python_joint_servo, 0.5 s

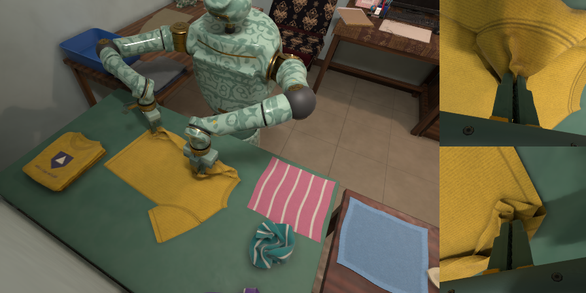R joints 103 46 -92 121 -128 106 65, 466 -177 804, 0 0 -100, -41 -91 0, 2. L joints 127 24 -120 96 130 -80 86, 554 117 821, 0 0 -100, 1 100 0, 3. Torso joints 168. Base. Camera 962 391 1541, -57 -29 -77, -48 87 3
right.servo_j([1.805, 0.807, -1.598, 2.108, -2.236, 1.855, 1.138])
right.gripper.move(0.002)
left.servo_j([2.223, 0.418, -2.098, 1.673, 2.273, -1.398, 1.495])
left.gripper.move(0.003)
torso.move(0.168)
base.move(0.000, 0.000, 0.000)

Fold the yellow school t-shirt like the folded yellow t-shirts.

right.servo_j([1.768, 0.798, -1.599, 2.066, -2.262, 1.828, 1.183])
right.gripper.move(0.005)
left.servo_j([2.139, 0.382, -2.098, 1.567, 2.227, -1.372, 1.442])
left.gripper.move(0.000)
